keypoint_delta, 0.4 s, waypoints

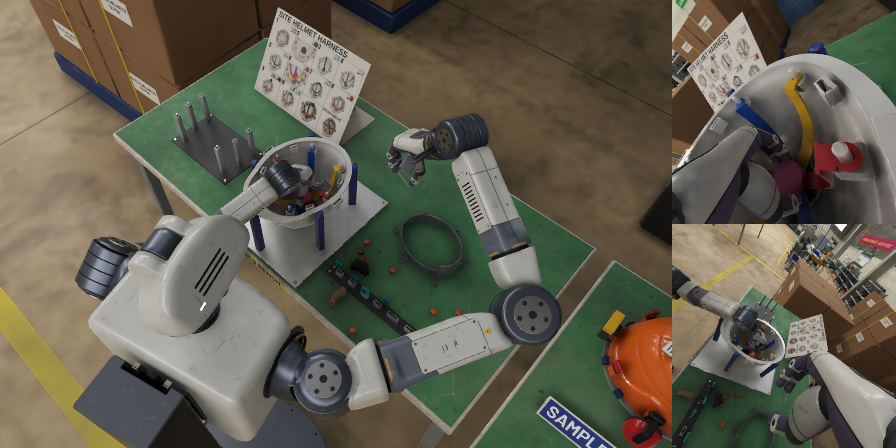R 146 907 748, 0 100 0, -57 0 82, 32, tips 15 23 124, 23 70 125, 7 71 125, -10 40 66, -21 39 59. L -93 1263 961, 0 100 -1, -23 -1 -97, 41, tips 15 -18 124, 24 -73 125, 6 -74 125, -10 -43 56, -22 -41 51. Base. Camera 2113, 0 83 56, 100 0 0

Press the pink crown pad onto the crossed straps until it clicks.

R500500500500501500500500500t500500500i500500500m500499500r500500500l500500500 L499517498503500515496500486t503463489i498519495m500518494r500500499l500500500 B500501500
